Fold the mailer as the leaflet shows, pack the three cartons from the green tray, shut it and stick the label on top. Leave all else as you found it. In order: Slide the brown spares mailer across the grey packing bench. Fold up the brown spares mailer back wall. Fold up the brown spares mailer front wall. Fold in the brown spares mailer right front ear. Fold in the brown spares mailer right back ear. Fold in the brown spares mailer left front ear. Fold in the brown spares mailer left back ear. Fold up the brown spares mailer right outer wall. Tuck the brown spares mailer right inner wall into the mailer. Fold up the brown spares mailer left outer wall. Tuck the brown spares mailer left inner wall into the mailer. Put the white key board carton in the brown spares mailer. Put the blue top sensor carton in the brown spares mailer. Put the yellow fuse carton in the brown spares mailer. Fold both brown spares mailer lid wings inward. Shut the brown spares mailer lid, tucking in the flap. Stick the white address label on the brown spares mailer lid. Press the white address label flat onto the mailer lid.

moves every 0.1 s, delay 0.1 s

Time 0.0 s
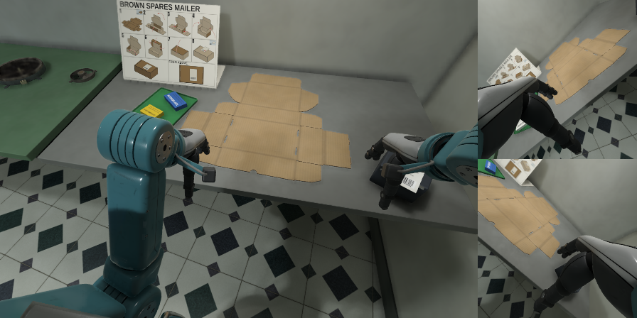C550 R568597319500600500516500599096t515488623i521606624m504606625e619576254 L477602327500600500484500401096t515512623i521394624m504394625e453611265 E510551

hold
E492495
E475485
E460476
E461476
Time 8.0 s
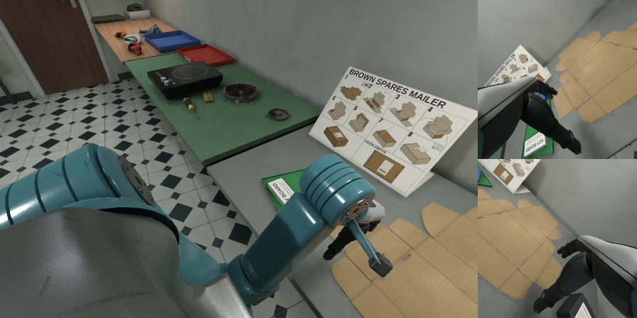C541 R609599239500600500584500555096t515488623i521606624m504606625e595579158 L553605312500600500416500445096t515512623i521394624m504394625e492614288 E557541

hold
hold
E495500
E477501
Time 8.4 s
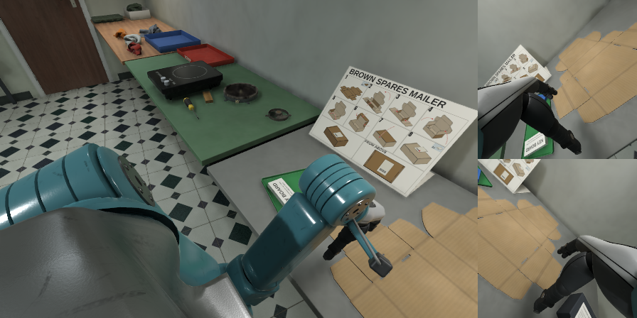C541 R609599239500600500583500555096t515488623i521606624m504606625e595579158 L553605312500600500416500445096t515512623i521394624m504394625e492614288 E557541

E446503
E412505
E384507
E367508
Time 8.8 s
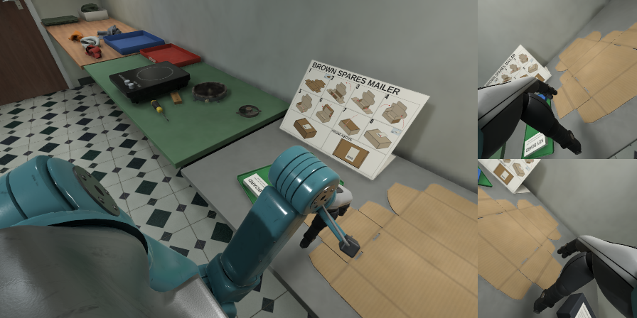C541 R604599266500600500567500574096t515488623i521606624m504606625e611579184 L532605323500600500432500426096t515512623i521394624m504394625e478614284 E543542

E364508
E374508
E398506
E431504
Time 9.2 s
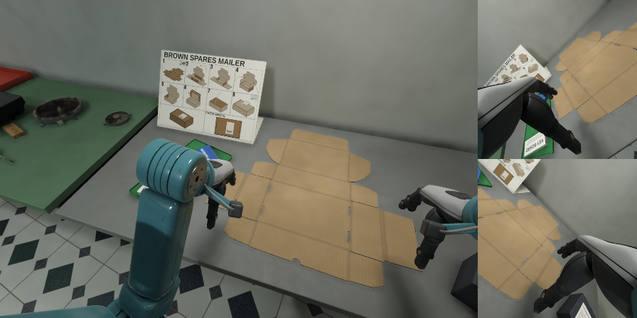C543 R569599317500600500517500599096t515488623i521606624m504606625e619578252 L478604326500600500483500401096t515512623i521394624m504394625e454613265 E510544

hold
hold
hold
hold
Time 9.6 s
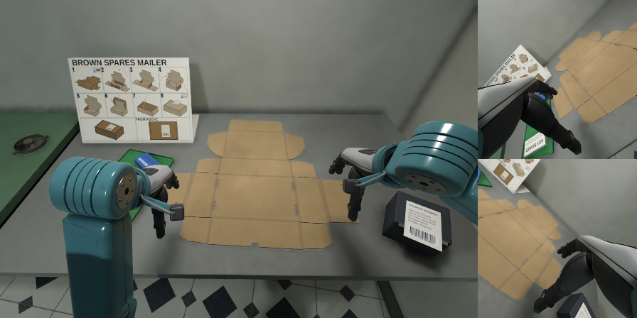C544 R553598328500600500499500600096t515488623i521606624m504606625e614578272 L462604320500600500501500400096t515512623i521394624m504394625e449613256 E500545

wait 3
Lt500501499i500498499
Lt500508497i500491496m500495498
Lt499515492i500485491m500486492
Lt500520487i500478485m500484489
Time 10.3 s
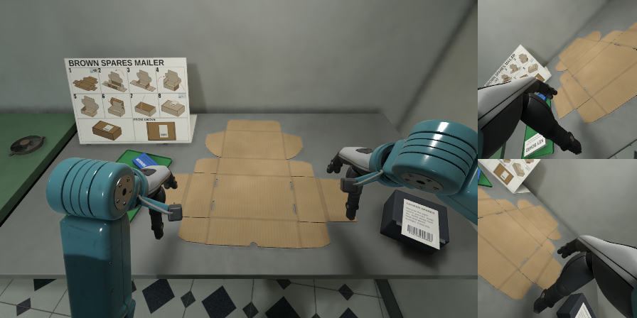C544 R553598328500600500499500600096t515488623i521606624m504606625e614578273 L461604320500600500501500400096t515516621i521391623m504391624e449613256 E500545

Lt501517486m500485488
Lt499510491i500490491
Lt500504495i500496495m500492493
Lm500495496
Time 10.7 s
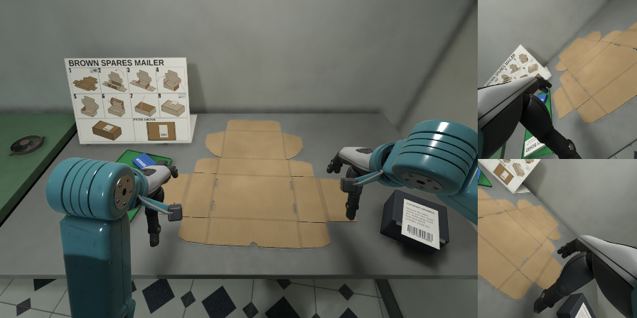C544 R553598328500600500499500600096t515488623i521606624m504606625e614578273 L461604320500600500501500400096t515535608i521372609m504374611e449613256 E500545

Li500499499
Rt500499499i500502499
Rt500492497i500509496m500505498
Rt498485492i500519489m500514492
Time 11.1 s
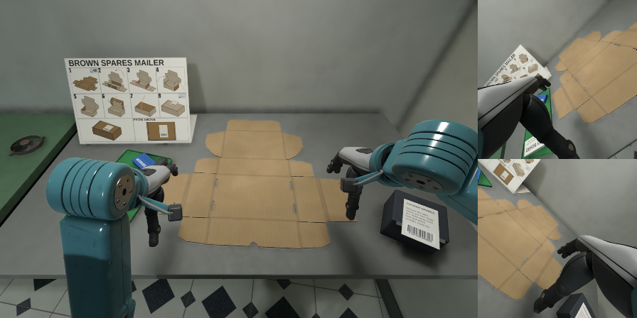C544 R553598328500600500499500600096t515488623i521606624m504606625e614578273 L461604320500600500501500400096t515536606i521370607m504370608e449613256 E500545

Rt499480488i500522485m500516489
Rt500483487i500517487m500515488
Rt500491491i500510490m500512490
Rt501496494i500504494
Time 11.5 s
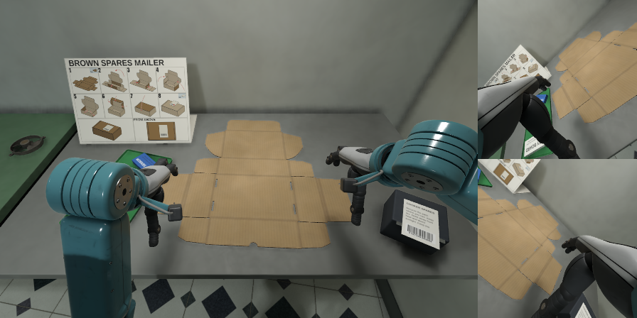C544 R553598328500600500499500600096t514466610i521627611m504624613e614578273 L461604320500600500501500400096t515536606i521370607m504370608e449613256 E500545

Ri500501498
Rt501500500i500498501m500500501 Lm500500501
R501508506499497500500t500506507i500492507m500493506 L497505509499503500500t500494506i500506505m500506505e490499505
R501519515497493500500t500512510i500488510m500488510 L493513522498507500500t500488510i500512510m500512510e475498512
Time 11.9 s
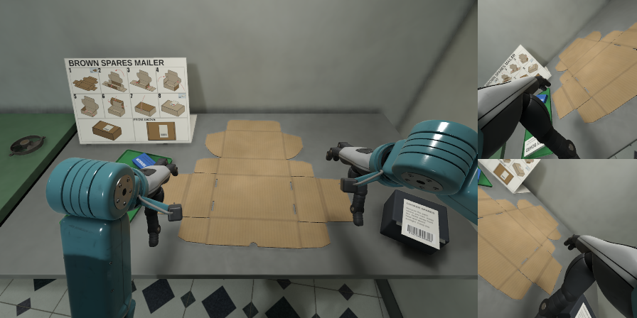C544 R553599328500600500498500600096t515464607i521628608m504629610e614578272 L461604321500600500500500400096t515536606i521371607m504370609e447613256 E500545

R502527521496490500500t500511508i500488509m500487509 L490519532496510500500i500512510m500512510e464495517
R502529523496489499500t500509506i500487509m500487509 L488520534496511500500t500491506i500512509m500512509e461491519
R502529523497489499500t500506503i500488507m500487507 L489519534496511500500t500494503i500513508m500513507e461488519
R502529523497489500500t500504502i500488506m500488505 L489520534497511500500t500496502i500514507m500513506e463486520
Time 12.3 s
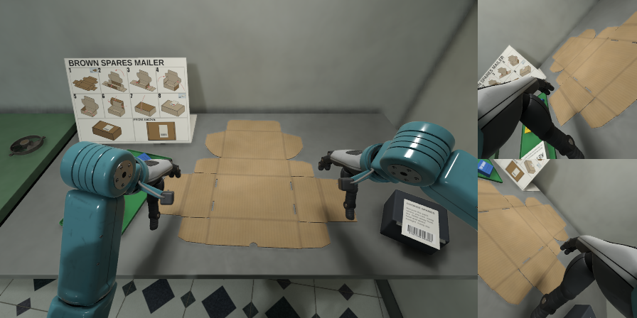C544 R554610337502600494484506599096t515477617i521614620m504614622e613580272 L457612333499600494486494401096t515524617i521385619m504385621e432610264 E500545

R502522517498492500500t500503501i500494503m500494502 L491515526498508500500t500496502i500508504m500512503e473488515
R501511508499496500500t500505503i500497502m500496501 L495507512499504500500t500495503i500505502m500504502e487494507
R500502501t500508504i500498501m500496500 Lt500493504i500503501m500503500
Rt500508504i500496501 Lt500493504i500503501
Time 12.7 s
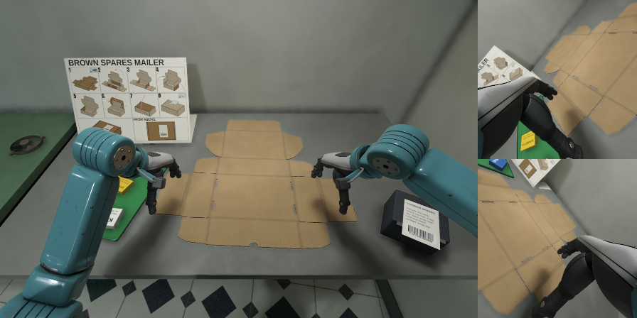C544 R554617342502600491475509596096t515482620i521606624m504605625e611581273 L454617341498600491477491403096t515518620i521395624m504397625e425606268 E500545

Rt500504502m500498500 Lt500496502m500501500
Rt500503501 Lt500489502i500509502m500505501
Rt500503501 Lt500498500i500501500m500501500
Lt500495502i500500499m500501500
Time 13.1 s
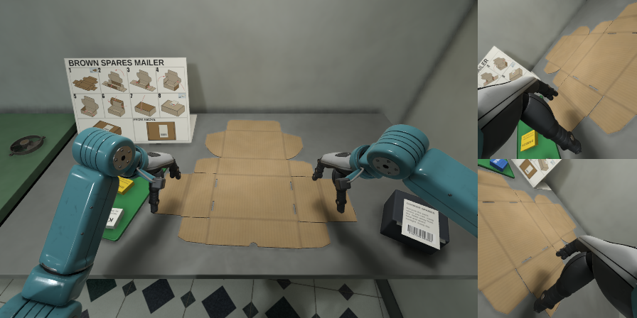C544 R554617342502600492475509596095t515489623i521598627m504602625e611581273 L454617341498600491477491403092t516508624i521402626m504400626e425607268 E500545

Rt500503501 L500500501t500501501i500496499m500498500
R505506509500499499500 L500506511500501501500
R512514521500499497500 L500514526500503503500
R516519530500498495500 L500520536500504505500
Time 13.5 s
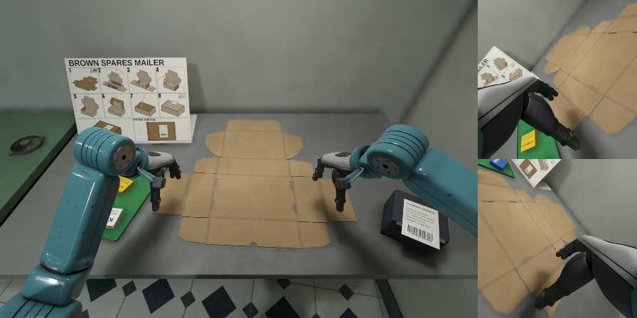C544 R556618345503600492474509596092t515492624i521597627m504601625e610581275 L454618344497600491476491403094t515508624i521399625m504399626e425605271 E500545

R517520531500498495500 L500521538501504505500e502487519
R517520530501498495500 L499521537501503505500e497484521
R518520530501498495500 L498521537501503505500e499482522
R518521531501498495500 L499521538501504505500e502480523
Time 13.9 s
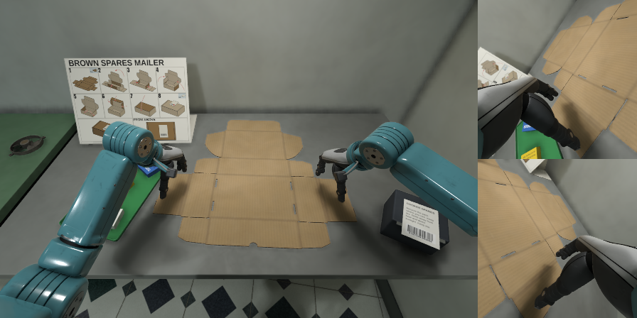C544 R563627357511599492472511595092t515493624i521597627m504601625e605581280 L453627360489599491472489405094t516508624i521399625m504399626e426599280 E500545

R517520531501498495500 L500520537501504505500e505478524
R512515521501498496500 L499514526e505484517
L499506512501501501500
R501500501
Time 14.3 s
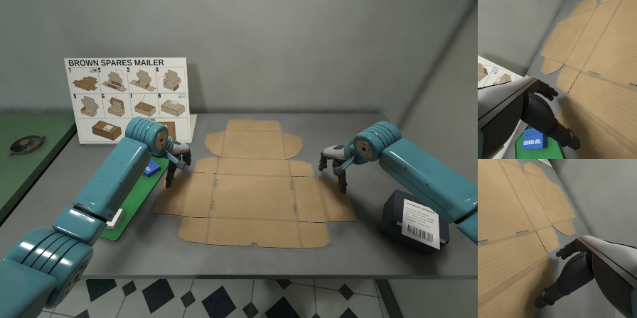C544 R569634368517598493470512595092t515493624i521597627m504601625e600581283 L453634372483598492469487406094t516508624i521399625m504399626e428592286 E500545

hold
hold
R501512500 L500511501
R502522500499500500500 L500521500
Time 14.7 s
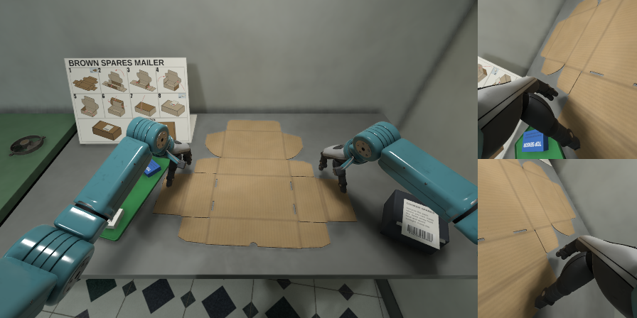C544 R569634368517598493470512595092t515493624i521597627m504601625e600582284 L453634372483598493468488406094t516508624i521399625m504399626e428592286 E500545

R501522500 L501521499
R500514500 L500514500
R500507500 L500507500
hold
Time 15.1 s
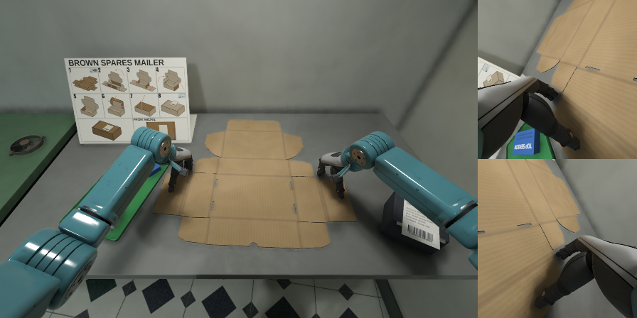C544 R570641368517598492470513595092t515493624i521597627m504601625e598584283 L453642372483598493468488406094t516508624i521399625m504399626e429593286 E500545

hold
R497502497i501506498 L502502496
R494503495 L503503492
R493503491i501507497 L502503488
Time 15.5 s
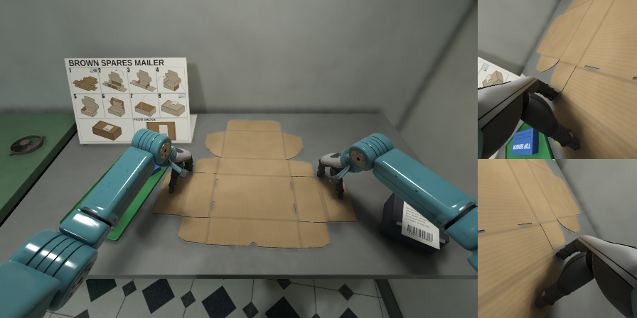C544 R569642368517598493470512595092t515492624i520598626m504602625e598584283 L453642372483598494468489406095t516508624i521398625m504398625e428595284 E500545

R494503487i502506497 L500503486
R495503484499499500500i502505497 L497503482499499501500
R495503481i502504497 L496503479
R494503479499498500500i503505497m501499501 L495503476499499500500i501502501m501502500
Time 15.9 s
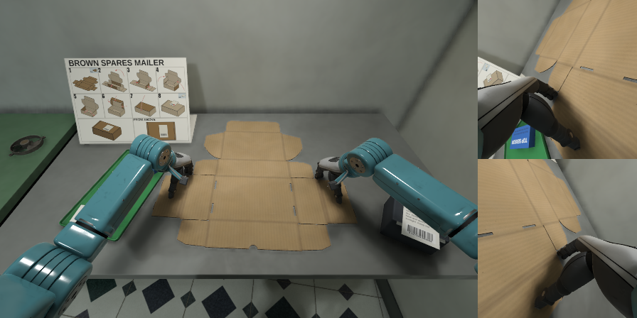C544 R567642364517598494470511595095t515492624i520602625m504602625e600585280 L453642367483598494469489406096t516508624i521397625m504397625e426598281 E500545

R494503477i503504497m501498501 L494503474m501503500
R494502476498498500500 L493503472498499500500
R493502476i501501500 L494503471i502503501
R493503476i501499501m501496501 L494502470498499500500i502504501
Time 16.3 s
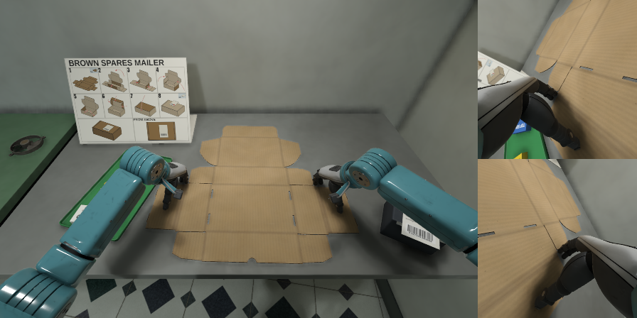C544 R565642354517598494468511594096t515492624i522607622m504604625e606587274 L451642355483598495471490405095t516508624i521397625m505398625e420604270 E500545

R493503477498498501500i501498502m501496501 L494502471498499500500
R494503478i501496502m501496501 L494503473498498500500m500502501
R495503479i501495502m501496501 L495503476m499500501
R495503481498499500500i501495502 L495503478i501504501m499500500
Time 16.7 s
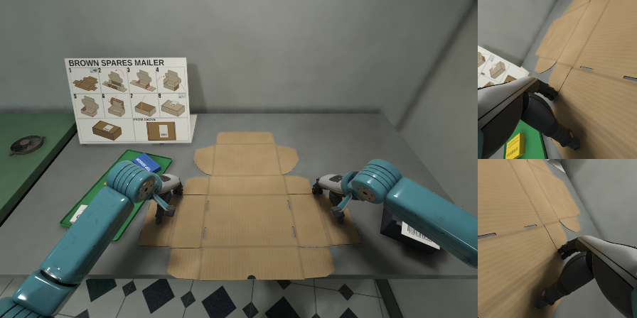C544 R563642346516599495467510594096t515493624i522606623m504602626e609587269 L449642345484599494473490404095t516508624i521398625m505399625e415607262 E500545

R496503485i501494502m501497500 L496503482498500501500
R497503490 L497503489i500504501
R499503495498499499500i501494502 Li500505501
Ri501494502m500501500
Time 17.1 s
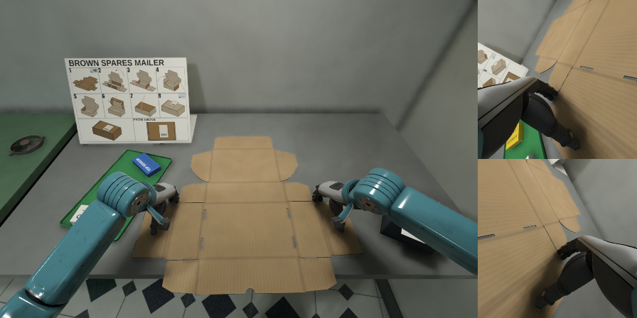C544 R561642341516599495466510594094t515493624i521604624m505599626e610587267 L448642339484598494473490404095t516508624i522397625m504399625e414608258 E500545

Rm499502500 Li500506501
Ri501493502 Lm500499500
Li500506502 B495500500
Rm500501500 Li500506502 B483500500
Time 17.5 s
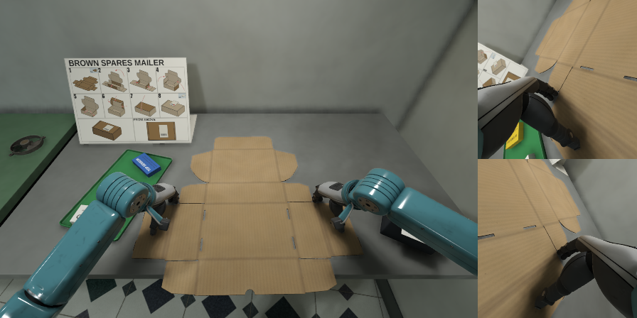C544 R561642341517598495466511593094t515493624i521603625m504601626e610587267 L448642339484598494473490404095t516508624i521397625m504398625e414608257 E500545

Ri501492502 Li500507502m501500500 B470500500
B463500500
L500503496i501507502m501502501 B468500500
Lm500501500 B483500500
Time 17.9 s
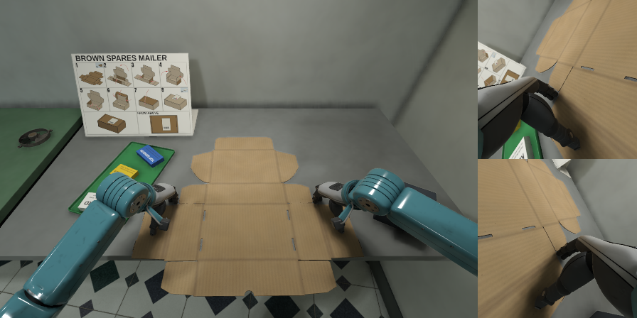C544 R561642342517598495466511593093t515493624i521599626m504601626e610588268 L448642339484598494473490404094t516508624i521400626m504398625e414608259 E500545

hold
Ri500497501
Ri500500501
Ri500503500 Li501499500
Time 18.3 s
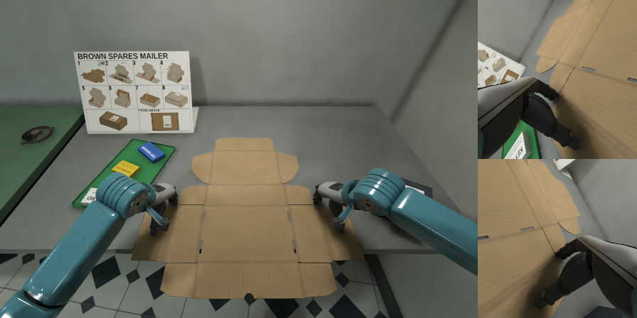C544 R561641341516599495466511593091t515493624i521595627m504601626e610587267 L448642339484599494473490404091t516508624i521404627m504399625e414608258 E500545

Ri500503499
Ri500504499 Li501497499
Ri500505499 Li500496499
Ri500506499 Li500495498
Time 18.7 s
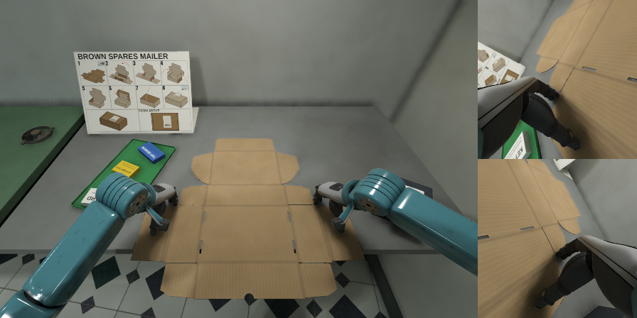C544 R561642341517598495465511593092t515492624i521597627m504601626e611587267 L448642339484599494473490404092t516508624i521403627m504399625e414608258 E500545

hold
Ri501506498 Li501495498
R500501500500500500500 L500501500500500500500i501495499
R501501496i501506498 L501501499i501494499
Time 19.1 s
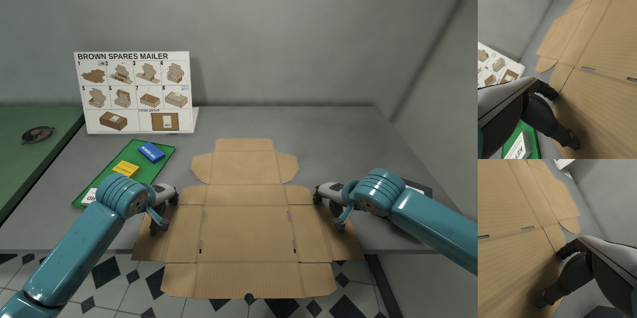C544 R561642341516599495465510593094t515492624i521601626m504601626e611587267 L448642338484599494473490404094t516508624i521399625m504399625e413608257 E500545

R502500493 L501500497
R502500493 L501500495
R501500495 L500500496i500499500
Li500501500
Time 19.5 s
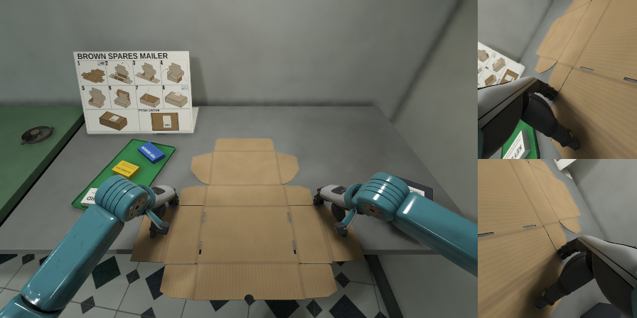C544 R562642338516599495465511593096t515492624i522605624m504602626e612587265 L448642337484599494473490404096t516508624i522395625m504399625e413608256 E500545

Ri500499501
Ri500498501 Li500503501
Ri499497501
Ri499497501 L500500499t500502499i500497499m500498500
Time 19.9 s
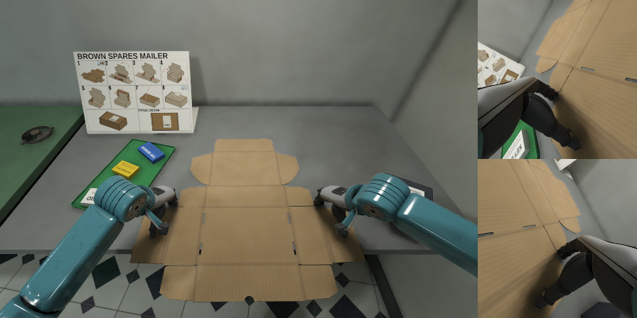C544 R562642338516598495465511593095t515493624i521604625m504602626e612587265 L448642337484599494473490404094t516508624i521399626m504399625e413608256 E500545

R500489500i500497501 L504492497t500507497i500492496m500492499
R500476501 L509483495500501499500i499491495
R500465505496508502500 L521485489500503498500i500493497
R499461509490518504500 L532495481501505497500i500496498
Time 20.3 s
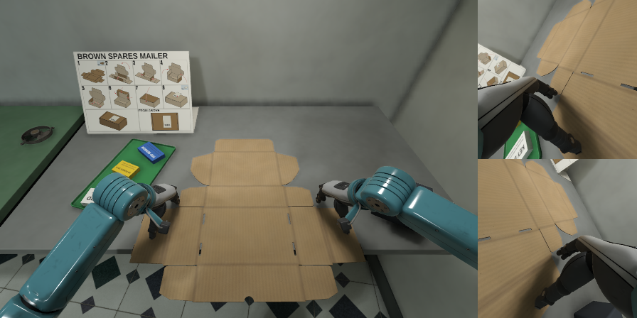C544 R562633339515599492469512594094t515493624i521601626m504601626e613585267 L452637334485599495471490405096t516514622i521394624m504391624e414608257 E500545

R498458514486526505500 L539502476501506496500
R499458516484530506500 L541503475501506495500
R498463516484532506500 L542503476501506495500
R496470516485533506500 L542503476501506495500
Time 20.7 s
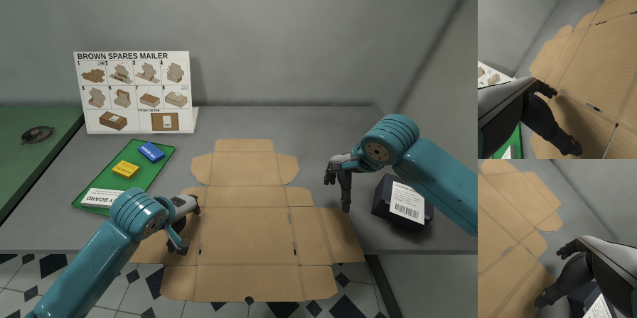C544 R561616344499595468507532595094t515493624i521601626m504601626e604581281 L469638324491600498462494408096t515515621i521395624m504391624e420612252 E500545

R494482517489534506500 L542503476501506496500
R493492518492535506500 L541503476501506496500
R493498519493535508500 L541503475500506495500
R494498521495535510500 L540503476500506495500e512504494
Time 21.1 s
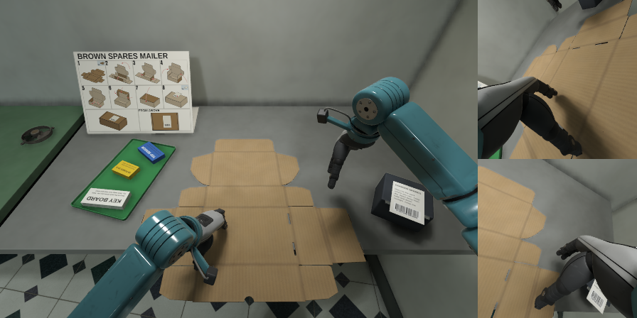C544 R557611351471588462546547575094t515493624i521601626m504601626e593579290 L487639314497600499454498411096t515515621i521395625m504391624e428615247 E500545

R497499521496534512500e488498508 L529508483501504497500e506502496
R499499520498533514500 L514513492
R501500520499532516500 L504513497504500499500
R501502521499530518500 L501508497509500499500
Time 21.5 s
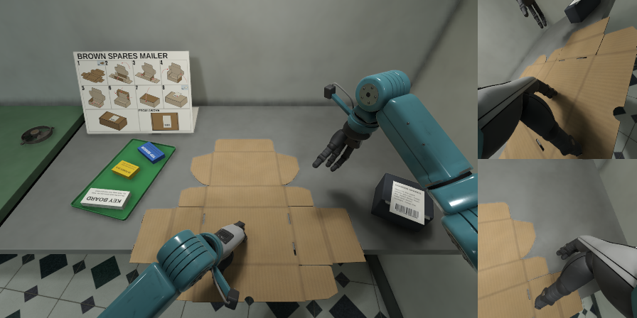C544 R555610360439577480564562545094t515493624i521601626m504601626e589580292 L495643310500600502451502413096t516515621i521395624m504391624e429616244 E500545

R502507523500526521500 L499504497512500500500
R501512525502522523500 L499503497513500500500
R501515525504519524500 L499503497514500500500
R501516524505518525500 L499504497514500500500
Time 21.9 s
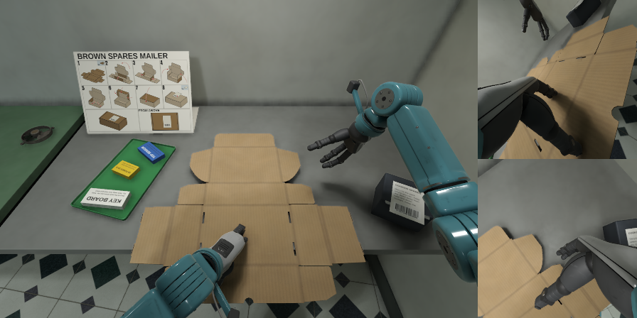C544 R554613371415553505552581526094t515493624i521601626m504601626e586583291 L495644309500598520451518414096t515515621i521395624m504391624e426616237 E500545

R502517522507518525500 L499505497514500500500
R501518520508518524500 L499506498514500500500
R498519517509515522500 L500504498510501500500t499501500
R493519515508512519500 L500502499505501500500
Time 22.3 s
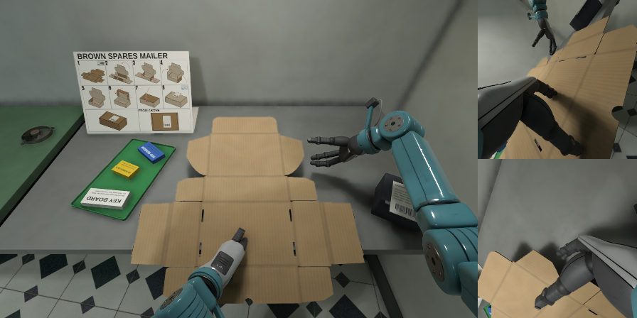C544 R554618380407523528530592524094t515493624i521601626m504601626e584588288 L495645309500593536451531419096t516515621i521395624m504391624e424616230 E500545

R484518512506508513500 L500501500502500500500
R474517509503503506500
R469515507501500502500 L499499502495500500500
R469514507501500501500 L499497503488500500500
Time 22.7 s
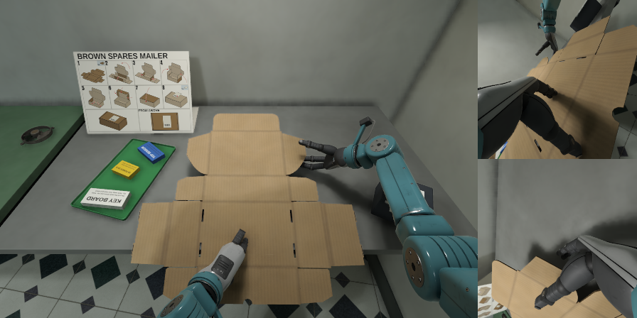C544 R544625385407505537516595528094t515493624i521601626m504601626e576592288 L495645309500593536451531419096t515515622i521395625m504391624e424616230 E500545

R479511504 L499494505484502501500
R491505502500500500500 L498494506483505502500
L495494509485511505500
R500500500 L493494511487518508500t500499500
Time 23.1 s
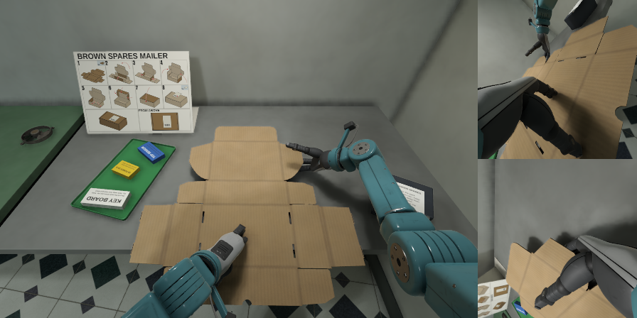C544 R539628386407504537516594529094t515493624i521601626m504601626e573592288 L495644310499599517446514417096t515516621i521395624m504391624e425616238 E500545

Ri500501500 L491496511493522510500
L491499511499524510500
L492503509503523509500
L493506508505520508500
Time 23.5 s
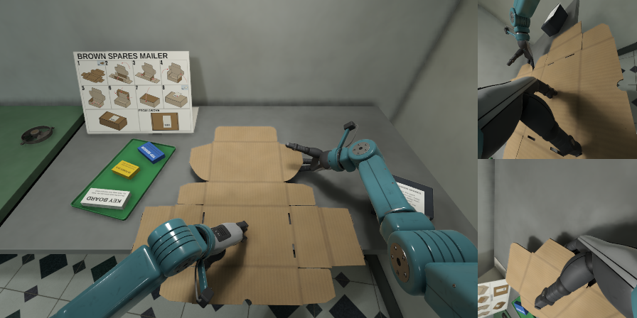C544 R539628386407504537516594529094t515493624i521602626m504601626e573592289 L491642315489599513420499440096t515515621i521395624m504392624e418610256 E500545

L495511506504513506500m499498500
Ri499499499 L497515503i500496498
Ri499499499 L498515501i500496497
Ri500500499 L498514500i501495497
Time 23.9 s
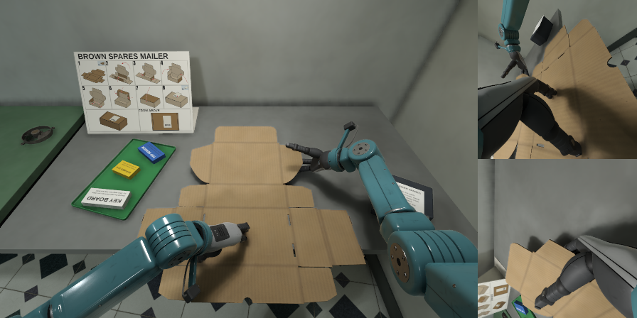C544 R539628386407504537516594529093t515493624i520599626m504601626e573592289 L490643317489597520413500451096t515515621i520394624m503392624e415608258 E500545

Ri500502498 Li502495496m501498500
Ri501505497 Lm501497500
Ri501507496 Li503494495
R501494500500498500500i501507496 Lt501500500i502493496
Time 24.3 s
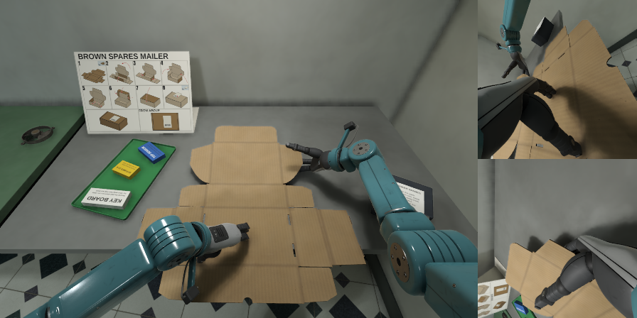C544 R539628386407504537516594529094t515493624i521602625m504601626e573592289 L490643317489597520413501451096t515516621i521390620m504391623e415609258 E500545

R501478494501495500500 Lt500493502i500502501m501502501
R502464489501492501500 Lt501482504i499512505m501506502
R503459485501491502500i500499501 Lt501469505i499520507m501510503
R504460483500490503500i500497502 Lt501466504i499521506m501512503
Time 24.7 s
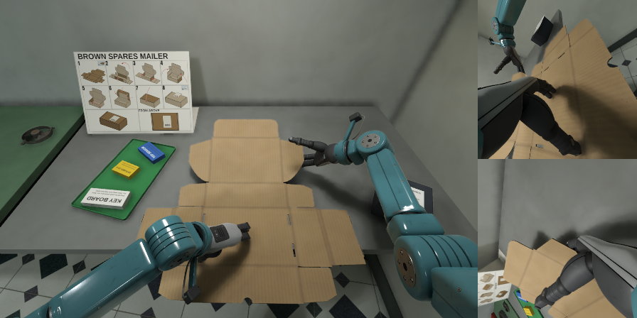C544 R540616382404502528512594531096t515493624i521607622m505603626e576593287 L490643317489597521413501451096t514506624i521392622m503393623e415609258 E500545

R503464478496490503500i500496503 Lt502475502i499518504m501509502
R502467476492490502500i500495503 Lt502486501i499516504
R501468474489489501500i500495502m499498500e515490503 Lt502500500i500511503m501503501
R501471473487488501500m498497500 Lt502508500i500506503m501500501
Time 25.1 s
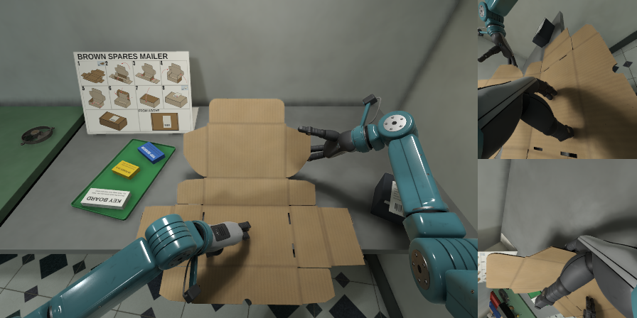C544 R540601371401502514505597524095t515493624i521603625m505603625e582591287 L491642317490597521413502451078t513490626i521396624m503396624e415609258 E500545

R501477471485488500500 Lt502514499i500503502m501499501
R500483469485489499500 L494517499497499505500t502516498i500501500m501498500
R499488467486490498500m499496500e515495498 Lt502515497i501500499m501498500
R497493464487491496500i500501500e521496493 Lt502511497i501500499m501498500
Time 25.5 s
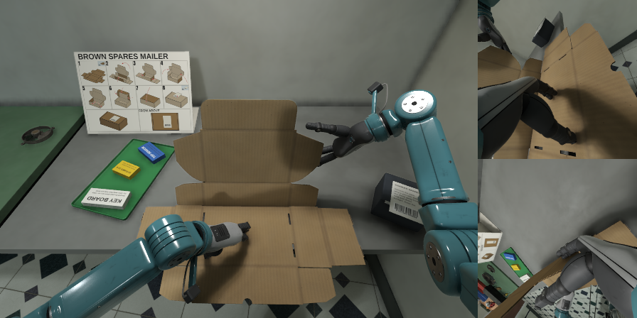C544 R541594359400504501504600507094t515493624i521601626m504603625e585589288 L491643317490597521413502451092t514501625i520394624m503394624e415608258 E500545

R495499462489492493500m499495500e524498488 Lt501508498i501500500m501498500
R490505466491494490500e522496489 Lt501506499
R484512478493497485500e516490498
R480517490495498480500e508484508 Lt502498501i501504502m501501501
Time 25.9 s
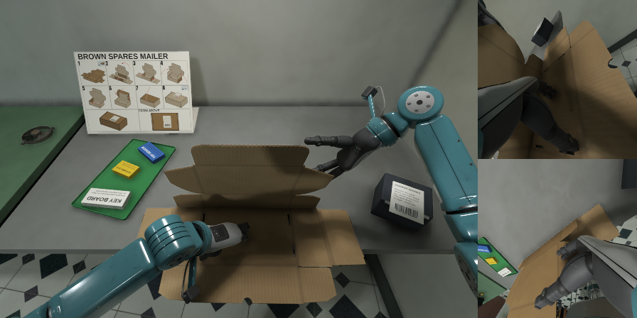C544 R537595343402519490520598492093t515493624i521602626m504599625e595586284 L490643317489597520413500451096t513510623i520393623m504393624e415609258 E500545

R477520497495499478500m499500500e500480516
R476522499495499477500e492478521 Lt502498501
R475523503496498477500m499502500e483477525 Lt502500500i501502500m500501500
R473524506496497477500m499503500e474476528 Lt502501500i501501500m500499500
